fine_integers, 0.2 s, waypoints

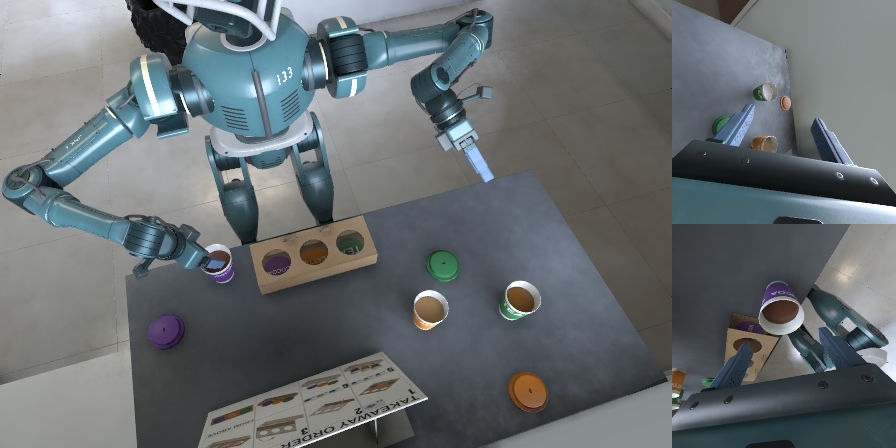R 347 -215 159, -25 32 -91, -82 -57 2, 93. L 434 399 335, 74 36 -57, 67 -33 66, 80. Base. Camera 873 -51 1080, -47 14 -87, 29 96 0
34690,-21488,15946,-25842,13502,5586,9304,43366,39870,33521,19986,16604,13222,8034,0,0,0

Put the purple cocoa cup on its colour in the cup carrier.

34408,-21186,14447,-25855,13502,5576,9304,43369,39875,33517,19987,16604,13221,8034,-4,-7,1
